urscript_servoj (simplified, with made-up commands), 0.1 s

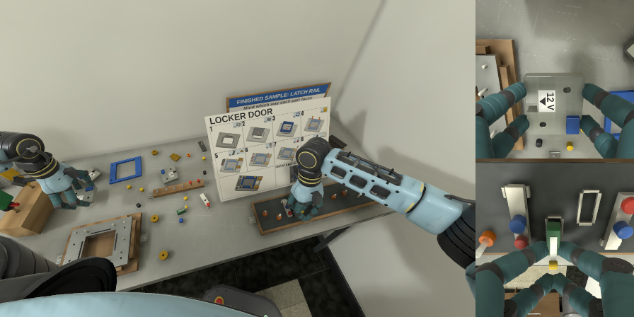R joints 66 29 -85 91 78 -98 123, 410 -120 52, -26 -15 -95, 50 -87 1, 6, tips 19 -12 130, 19 10 130, -19 3 131, -19 -6 130. L joints 82 112 -101 106 -92 71 22, 276 561 91, 1 -1 -100, 87 49 0, 50, tips 18 32 130, 19 -34 131, -19 -33 131, -19 33 131. Torso joints 768. Base. Camera 126 21 613, 61 16 -77, 25 -97 0
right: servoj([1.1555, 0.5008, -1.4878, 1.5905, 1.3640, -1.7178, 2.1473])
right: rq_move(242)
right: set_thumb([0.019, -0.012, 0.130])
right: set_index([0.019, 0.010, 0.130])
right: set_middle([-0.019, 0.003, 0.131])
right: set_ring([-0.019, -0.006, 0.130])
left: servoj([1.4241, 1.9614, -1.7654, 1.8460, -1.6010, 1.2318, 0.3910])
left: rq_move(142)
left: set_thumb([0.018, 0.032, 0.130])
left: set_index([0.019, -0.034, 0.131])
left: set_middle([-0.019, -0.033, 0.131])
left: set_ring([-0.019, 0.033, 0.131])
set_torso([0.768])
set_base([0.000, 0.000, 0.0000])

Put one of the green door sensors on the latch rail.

right: servoj([1.1573, 0.4706, -1.4979, 1.5387, 1.3727, -1.7427, 2.1242])
right: rq_move(255)
right: set_thumb([0.019, 0.005, 0.121])
right: set_index([0.019, -0.016, 0.115])
right: set_middle([-0.019, -0.022, 0.113])
right: set_ring([-0.019, 0.019, 0.114])
left: servoj([1.4243, 1.9628, -1.7641, 1.8478, -1.6011, 1.2331, 0.3914])
left: rq_move(175)
left: set_thumb([0.018, 0.014, 0.126])
left: set_index([0.019, -0.002, 0.122])
left: set_middle([-0.019, -0.003, 0.122])
left: set_ring([-0.019, 0.003, 0.122])
